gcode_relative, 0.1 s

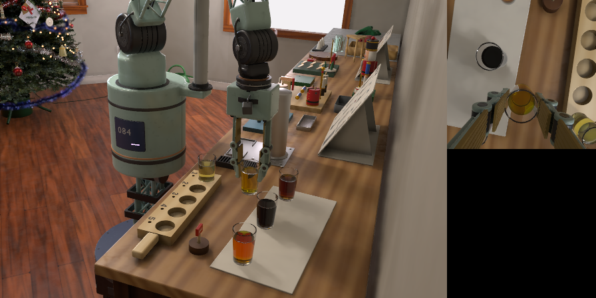R 371 535 921, 0 3 -100, -2 -100 -3, 51. Camera 1455 858 1489, -85 -32 -41, -36 93 4

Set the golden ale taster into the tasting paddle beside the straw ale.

G91 G1 X0.7 Y-22.8 Z1.3 A0.2 B-0.2 C0.2 S45.4
